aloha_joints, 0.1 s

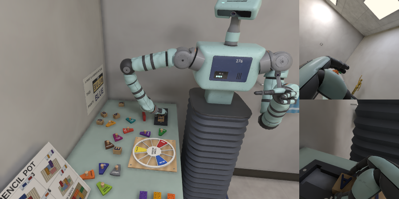R joints 1 83 -98 110 129 -30 -96, -147 -335 32, -63 0 -78, 1 100 0, 26, tips 13 13 105, 13 66 106, 5 38 53. L joints 22 0 -13 129 35 -55 88, 456 8 480, 31 -95 4, -92 -31 -24, 81, tips 13 10 103, 18 -89 104, 3 -89 105. Torso joints 332. Base. Camera 1023 -324 710, -90 -8 -43, -10 99 3
[0.380, -0.004, -0.233, 2.258, 0.617, -0.959, 1.534, 1.00, 0.013, 0.010, 0.103, 0.018, -0.089, 0.104, 0.003, -0.089, 0.105, 0.016, 1.447, -1.709, 1.922, 2.245, -0.526, -1.675, 0.33, 0.013, 0.013, 0.105, 0.013, 0.066, 0.106, 0.005, 0.038, 0.053, 0.332, 0.000, 0.000, 0.000]

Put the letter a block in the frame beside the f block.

[0.380, -0.004, -0.233, 2.258, 0.617, -0.959, 1.534, 1.00, 0.013, 0.010, 0.103, 0.018, -0.089, 0.104, 0.003, -0.089, 0.105, 0.015, 1.453, -1.709, 1.931, 2.242, -0.525, -1.674, 0.38, 0.013, 0.008, 0.105, 0.013, 0.071, 0.106, 0.005, 0.037, 0.055, 0.332, 0.000, 0.000, 0.000]
